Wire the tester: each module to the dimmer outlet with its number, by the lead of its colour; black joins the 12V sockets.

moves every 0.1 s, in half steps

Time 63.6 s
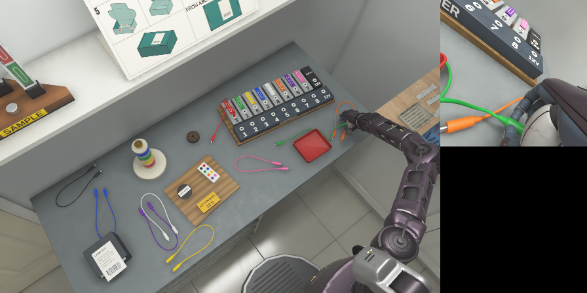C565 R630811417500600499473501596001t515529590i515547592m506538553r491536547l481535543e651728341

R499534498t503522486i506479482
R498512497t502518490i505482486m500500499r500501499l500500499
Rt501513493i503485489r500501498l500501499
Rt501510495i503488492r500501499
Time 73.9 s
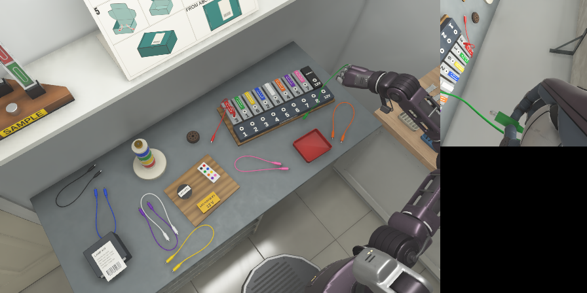C565 R601711410503560580400499505000t515529590i515547592m506538553r491536547l482535543e664709331

R428442484523490496500
R384464475517498497500
R359482469511500498500
R353488466512502500500t503520487i505481485m500500499r500501499l500501499
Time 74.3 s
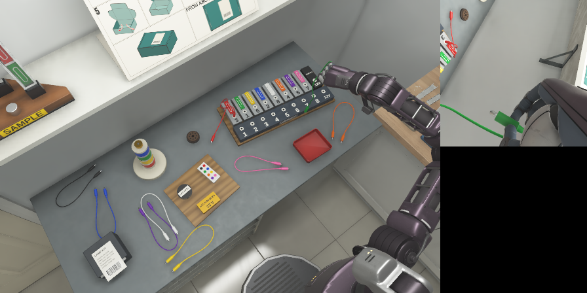C565 R584705407503552585400500503000t515529590i515547592m506538553r491536547l482535543e657702335

R353492466509502499500t502516491i504484489m500500498r500501498e419442536
R354494465509502499500t501511494i503488493e408440533
R354496465507500500500
R354500465508500502500t501513493i503487492m500500501r500500501
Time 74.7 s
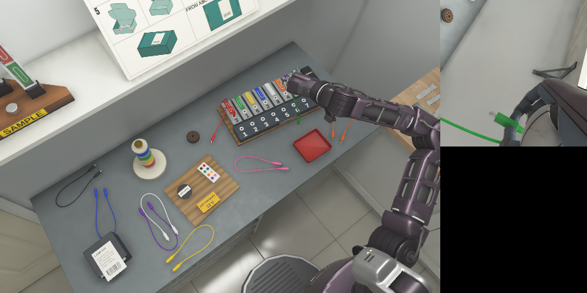C565 R553703400504547588400501504002t515528590i515546592m506538551r491537546l481536542e640691342

R354500465508500502500t501512494i503489493
R357502465510502501500t501515492i503487491
R364504466512502500500t502517490i504484489e373476509
R385506470512502500500t502515492i503487491
